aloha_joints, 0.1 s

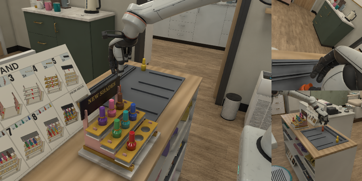R joints 2 23 91 -48 47 48, 743 -91 113, 0 0 -100, 76 -65 0, 21, tips 21 45 177, 34 88 178, 9 87 178, -14 57 94, -30 56 85. Torso joints 450. Base. Camera 299 673 509, 36 -79 -49, -90 -44 4
[0.036, 0.410, 1.588, -0.830, 0.818, 0.840, 0.15, 0.021, 0.045, 0.177, 0.034, 0.088, 0.178, 0.009, 0.087, 0.178, -0.014, 0.057, 0.094, -0.030, 0.056, 0.085, 0.450, 0.000, 0.000, 0.000]

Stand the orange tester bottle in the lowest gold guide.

[0.037, 0.418, 1.596, -0.837, 0.802, 0.858, 0.15, 0.021, 0.045, 0.177, 0.034, 0.088, 0.178, 0.009, 0.088, 0.178, -0.014, 0.057, 0.094, -0.030, 0.056, 0.084, 0.450, 0.000, 0.000, 0.000]
